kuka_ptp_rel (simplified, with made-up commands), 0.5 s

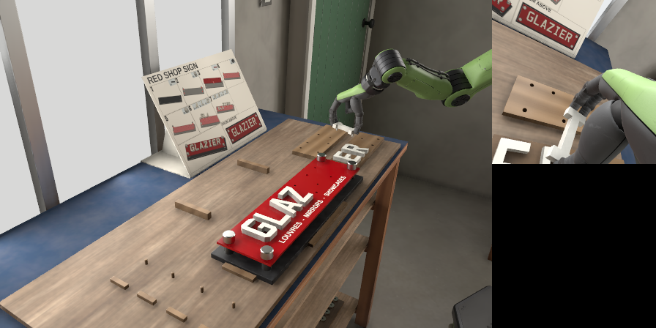R joints 24 38 90 -104 68, 508 -498 108, 0 0 -100, 16 -99 0, 65, tips 15 7 125, 24 86 125, 7 86 125, -10 43 55. Torso joints 739. Base. Camera 1366 370 579, -46 -77 -45, -86 51 1

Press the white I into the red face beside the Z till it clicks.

PTP_REL {A1 0.12, A2 -0.09, A3 -0.20, A4 0.18, A5 -0.02}
GRIP(49.7)
SET_thumb({thumb_x -1.2, thumb_y -3.9, thumb_z 0.9})
SET_index({index_x -0.7, index_y 1.2, index_z -0.2})
SET_middle({middle_x -0.7, middle_y 1.0, middle_z 0.3})
SET_base({forward 36.3, left 1.4, turn_left 4.00})
